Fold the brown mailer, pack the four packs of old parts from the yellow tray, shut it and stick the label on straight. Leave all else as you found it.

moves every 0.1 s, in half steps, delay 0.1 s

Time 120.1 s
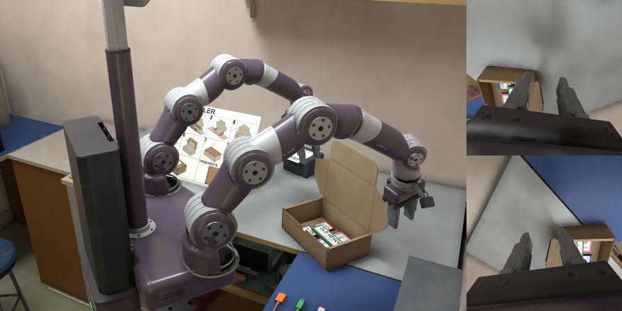C526 R611672506512597520412520457045e543589478 L568672597520598494589485544046e498589573

R472496540500498504500 L509496458500500500485
R461496546500500504488 L509496450
R459498541499500503460 L505496451502500499470
R466498521499500503470 L493498467
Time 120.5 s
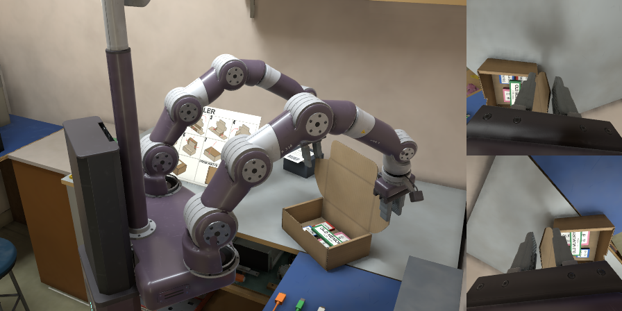C526 R605672515510598520412517456004e540587482 L570671588520598495589484544004e498587569

R472500504500500504500 L484500479
R481500506
R486500508503504501500 L498500483496496500500
R479500507506528503500 L493502479492472498500
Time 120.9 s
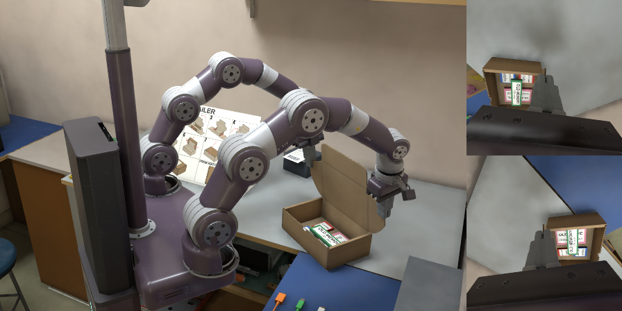C526 R602672513509598518411516458002e538586482 L567672586520598496588484545002e496585568

R467502507512556505500 L482502471490444494500
R458502507514568504500 L479502466487432493500
R457502510515568506500 L482502462487432493500
R460502515513568507500 L488502461488432495500
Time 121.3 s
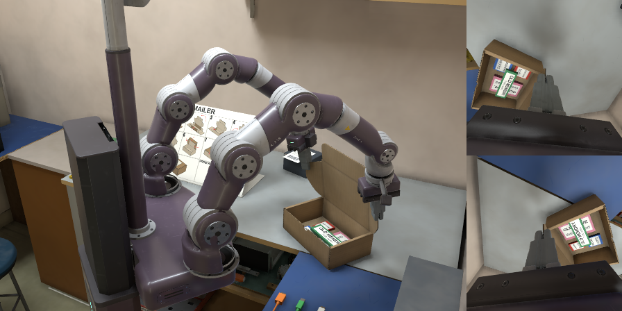C526 R597673512515597520401515498002e534582480 L563672583525597500561484578002e492582565

R464502517513566507500 L490504460488434495500
R465502519513564507500 L494504460487434493500
R464500522515564507510 L496502459485434494510
R467498527520564512500 L500500459478438494500
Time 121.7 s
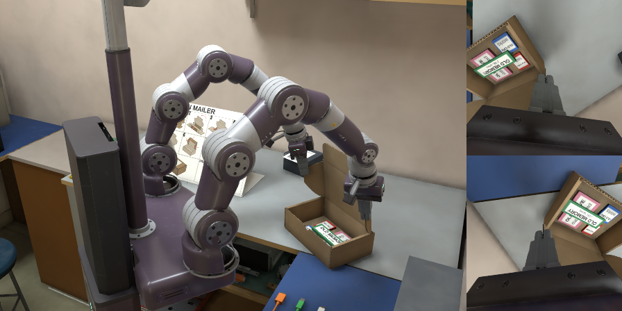C526 R590674515521596518414509550003e527579481 L561673576528596506511490599002e489579560

R470500532522562515510 L507500458475440491520
R474500535520558516500 L512500459476444493500
R476498540518550513507 L516498459478450494507
R484496545511532508500 L527496462486466496500
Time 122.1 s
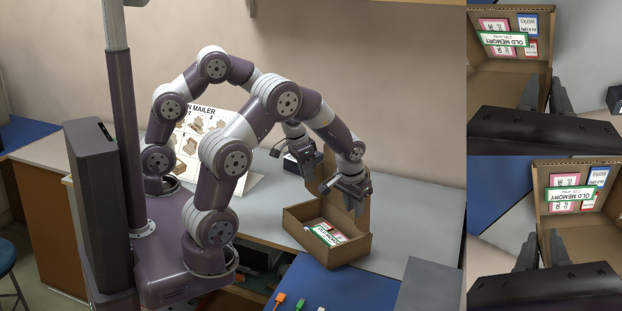C526 R584674523521595523449491586030e523577483 L563674566531595503463509592029e489579556

R492496548505516504500 L535496467495484498500
R497496531 L523498480497494499500
R497498506502500499508 L501500493499498498508
R474504469502500499500 L458504498
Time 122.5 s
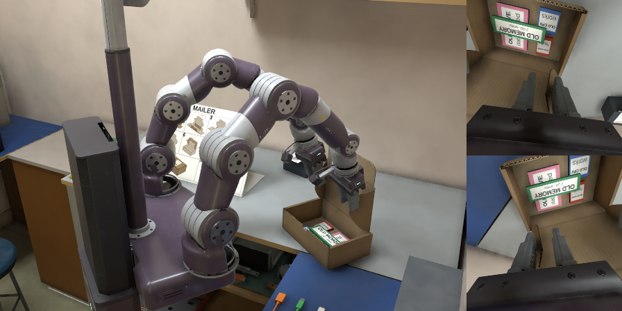C526 R583674529521595523456488589038e524578486 L568673562531595503455512589038e492581554

R457508437501500502514 L424508503500502500514
R472508420 L419506524498502501500
R502508417499498503517 L435506552496502502518
R533508418497496506500 L453508576494502506500
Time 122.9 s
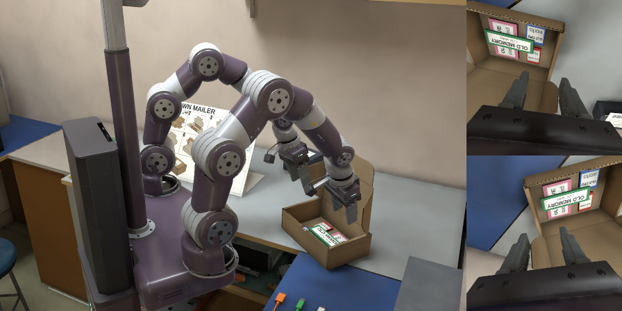C526 R578676514520595524456487589069e520575479 L553675567531595502456513589070e483576556

R551508418498496508518 L464508588495504507517
R554508416498498508500 L466508592495504507500
R553504418497498506507 L468504591497502506507
R556496444498502505500 L490494578497498504500
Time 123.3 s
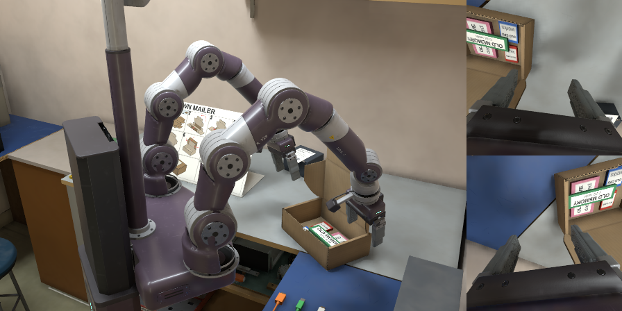C526 R589677497514596524454485588094e529579472 L546677586527596497458515589094e482577566

R564486479501506502500 L519486565498494501500
R569476514502510499500 L553478551499488498500
R569472535502514499500 L569472535499486498500
R542480527502510499500 L547480520499490498500
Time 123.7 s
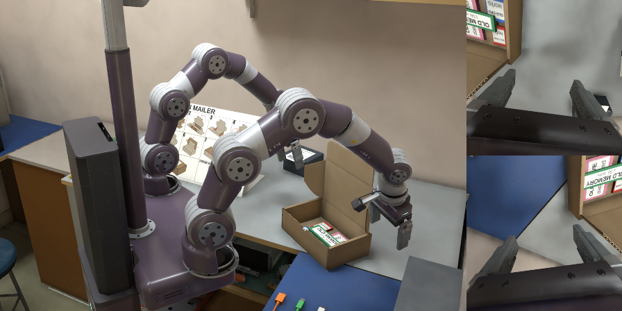C526 R604673498514596524461483591094e537583473 L556673597527596497451517586094e488581572

R512490509
R497494499 L497494499
hold
hold
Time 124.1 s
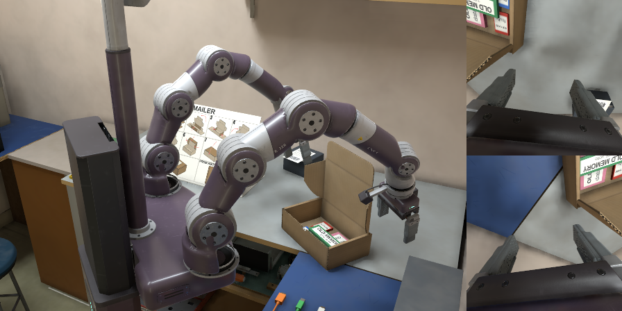C526 R606672499515596524462483591094e538584473 L558671598528596497450517585094e488582572

hold
R500498525500502500500 L520498487500498500500
R497494549501506502500 L537494473500494500500
R497492557 L542494468497494499500
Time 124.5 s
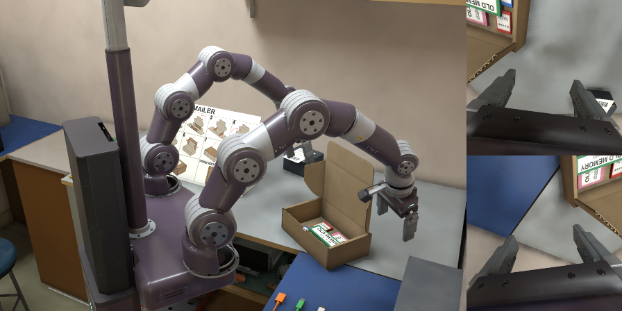C526 R606672503515596524463483591094e538584474 L561671596528596497449517584094e489582571

R497494552503504501500 L536494469497496499500
R490496540 L526494472
R486496528 L512498473
R483498523 L506500474
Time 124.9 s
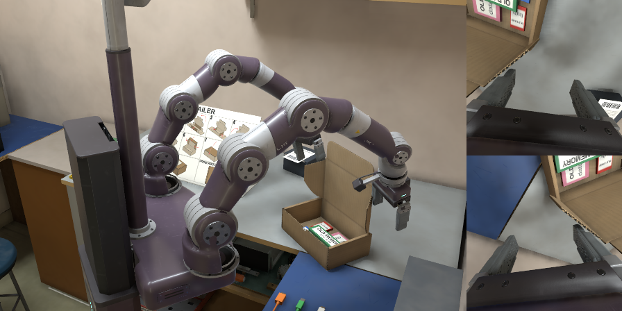C526 R605671514515596524466482592093e538585480 L568671589528596497447518583093e494584568

R482500521500498500500 L504500475
R486500517 L506500481
R491500509
hold
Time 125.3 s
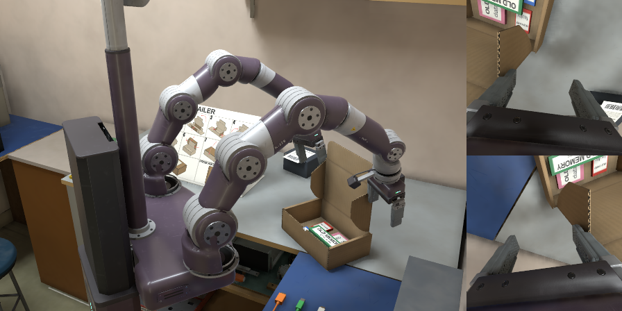C526 R603671516515596524466483592092e537584481 L569671587528596498446518583091e494584567

hold
hold
R491504505 L499502494502502499500
R487506500500496500500 L493506492502504499500
R467512490499496503500 L473512480497504504500
